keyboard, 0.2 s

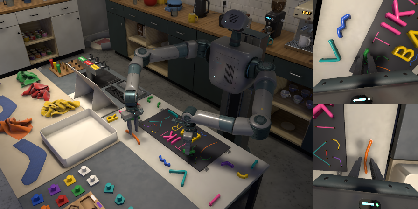R -160 1124 1328, 0 100 0, -80 0 -60, 33. L 160 1124 1148, 0 100 -1, 23 1 97, 13. Base. Camera 1171, -1 57 82, 100 1 0

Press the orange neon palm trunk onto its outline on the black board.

R> d1 L> s1 x13
